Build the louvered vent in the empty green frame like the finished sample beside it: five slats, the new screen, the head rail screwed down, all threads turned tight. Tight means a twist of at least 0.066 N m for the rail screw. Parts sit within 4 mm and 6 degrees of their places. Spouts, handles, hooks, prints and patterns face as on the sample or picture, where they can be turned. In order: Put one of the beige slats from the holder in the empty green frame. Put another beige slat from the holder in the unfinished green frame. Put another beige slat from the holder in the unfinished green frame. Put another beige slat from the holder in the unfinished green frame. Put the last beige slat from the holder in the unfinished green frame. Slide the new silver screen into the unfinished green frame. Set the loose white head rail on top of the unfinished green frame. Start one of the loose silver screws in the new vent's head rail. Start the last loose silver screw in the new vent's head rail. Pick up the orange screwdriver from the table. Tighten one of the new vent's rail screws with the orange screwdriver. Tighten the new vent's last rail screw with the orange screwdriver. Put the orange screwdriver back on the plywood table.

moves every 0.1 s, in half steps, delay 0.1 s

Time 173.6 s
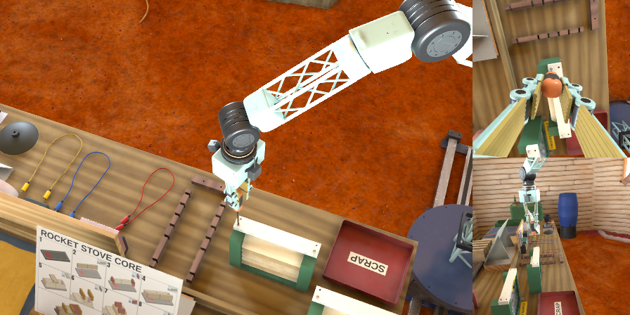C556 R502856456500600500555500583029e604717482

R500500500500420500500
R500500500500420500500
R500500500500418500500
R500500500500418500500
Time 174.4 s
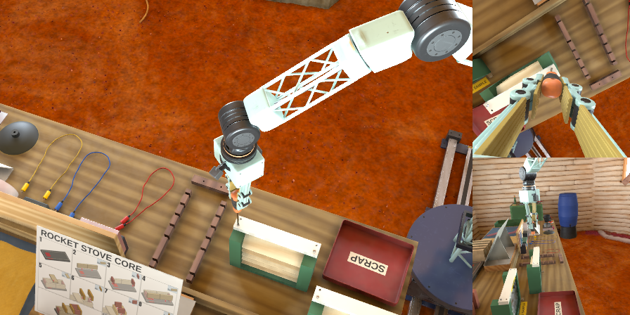C556 R502856456500600500442500581029e604717482

R500500500500420500500
R500500500500418500500
R500500500500418500500
R500500500500418500500
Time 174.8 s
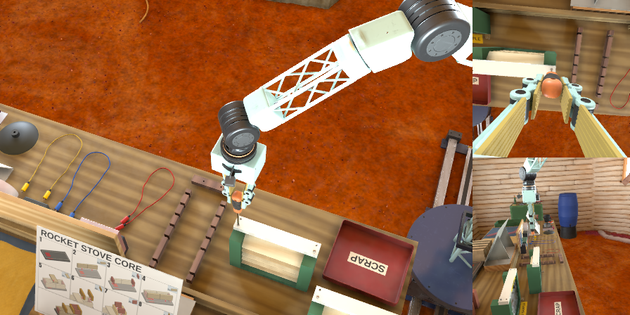C556 R502856456500600500406500534029e604717482

R500500500500420500500
R500500500500420500500
R500500500500418500500
R500500500500422500500
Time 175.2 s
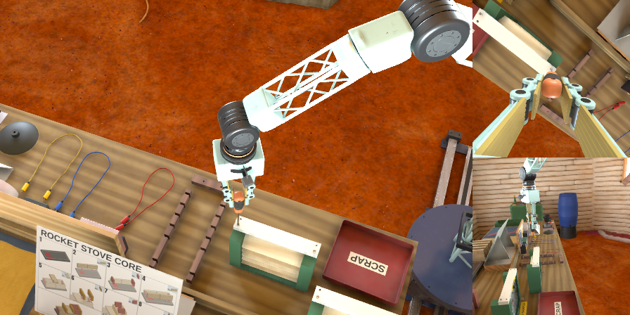C556 R502857456500600500403500475029e604717482

R500500500500450500500
R502500500500480500500
hold
R500498500
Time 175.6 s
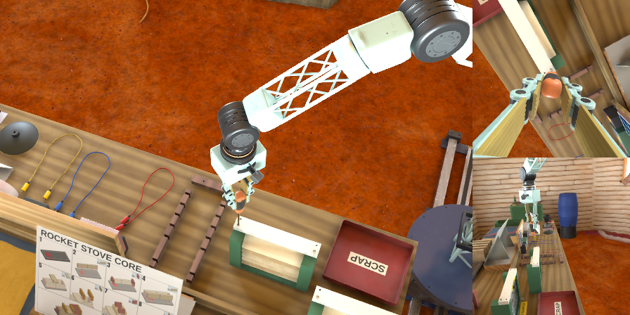C556 R502857456500600500415500447029e604717482

hold
R498500502
R499502504
R500508502
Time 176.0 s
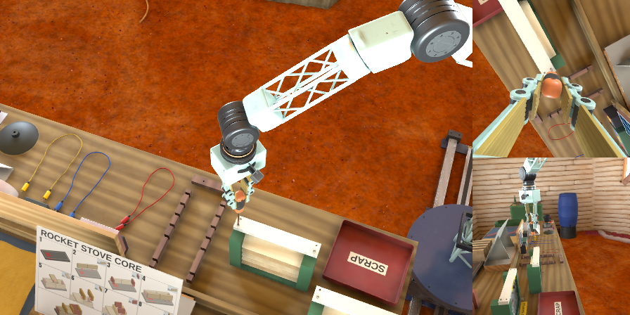C556 R502857456500600500415500447029e603717482

R500512500500502500500
R500512500500530500500
R498504500500562500500
R498506500500580500500
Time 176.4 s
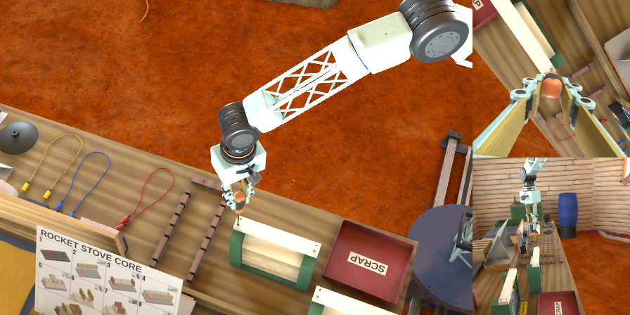C556 R502858457500600500409500459029e603718482

R498506500500586500500
R500506500500586502500
R500500500500468500500
hold
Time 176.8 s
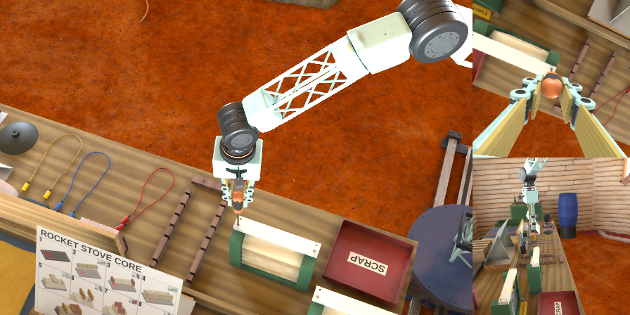C556 R502858457500600500401500512029e603718482

hold
hold
hold
R500502500500514500500
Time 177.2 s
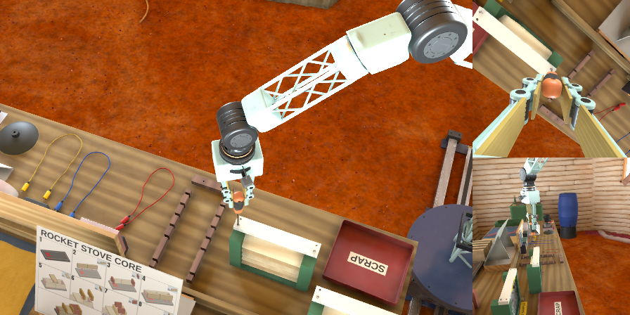C556 R502858457501600500402500481029e603718482

R500504500500528500500
R500506500500536500500
R500506500500534500500
R500506500500522500500
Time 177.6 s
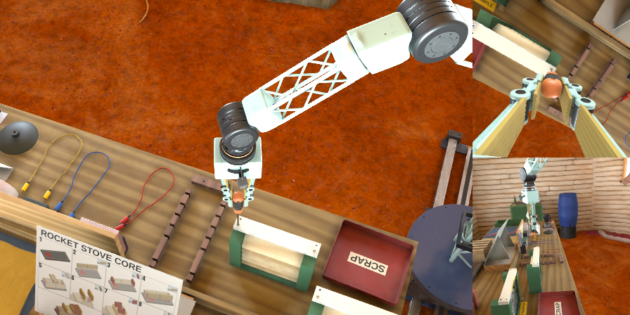C556 R502858457500600500400500500029e603718482

hold
hold
hold
R513476495500480500500
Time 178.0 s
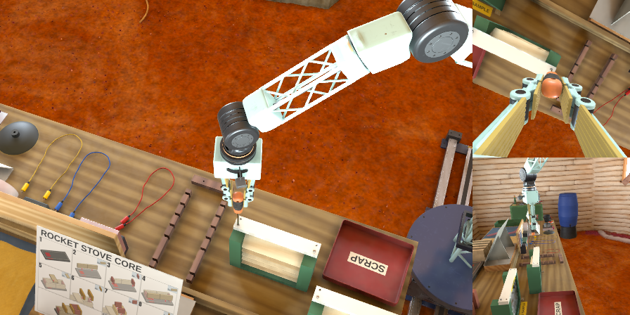C556 R502858457500600500400500505029e603718482

R530452488500454502500
R559450478502436502500
R577480470502430500500
R587502466502428498500
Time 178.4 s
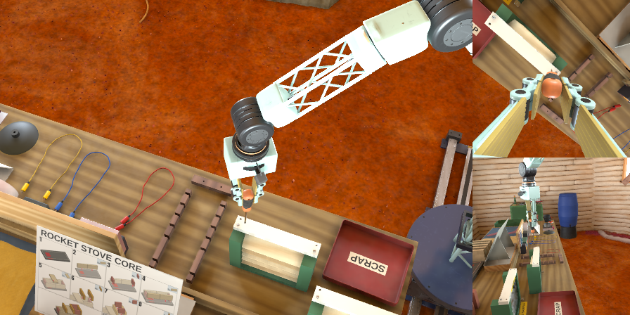C556 R508851454498600500403498477029e609709481

R589498467501426496500
R587496468501426496500
R587500468501428496500
R589500467501428496500
